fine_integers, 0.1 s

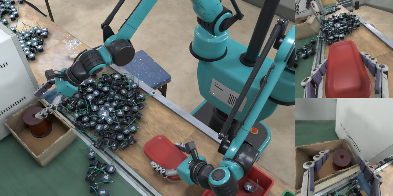R 757 -401 147, 70 -42 -58, -52 -86 0, 90. L 568 26 53, -9 -82 -56, -99 11 0, 97. Camera 953 295 932, -47 -43 -77, -68 74 0
75733,-40096,14697,24927,-6879,12918,8997,56799,2559,5301,15296,-17073,8097,9670

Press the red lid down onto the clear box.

75676,-40146,14756,24905,-6874,12927,8997,56764,2535,5830,15368,-17142,8024,8693
